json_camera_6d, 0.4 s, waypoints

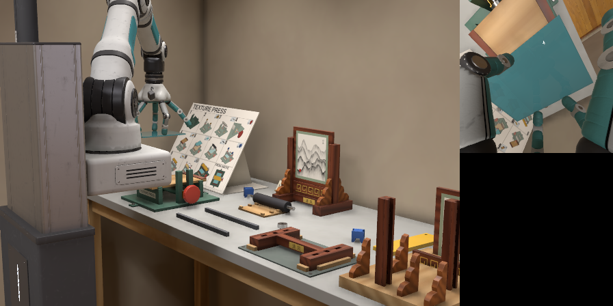R -247 -79 2081, -2 99 16, -61 -14 78, 97, tips 0 -63 146, 111 -36 130, 29 45 147, -29 45 147, -111 -37 129. Base. Camera 494, 0 -99 -17
{"arm": {"position": [-0.247, -0.079, 2.081], "rotation": [-0.792, 0.083, -0.605, -0.610, -0.143, 0.780], "gripper": 0.097, "thumb": [0.000, -0.063, 0.146], "index": [0.111, -0.036, 0.130], "middle": [0.029, 0.045, 0.147], "ring": [-0.029, 0.045, 0.147], "little": [-0.111, -0.037, 0.129]}, "base": [0.000, 0.000, 0.000]}

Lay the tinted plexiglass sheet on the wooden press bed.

{"arm": {"position": [-0.199, -0.008, 2.017], "rotation": [-0.794, 0.067, -0.604, -0.606, -0.139, 0.783], "gripper": 0.082, "thumb": [0.000, -0.036, 0.142], "index": [0.111, -0.036, 0.129], "middle": [0.023, 0.028, 0.144], "ring": [-0.022, 0.029, 0.144], "little": [-0.111, -0.036, 0.130]}, "base": [0.000, 0.000, 0.000]}
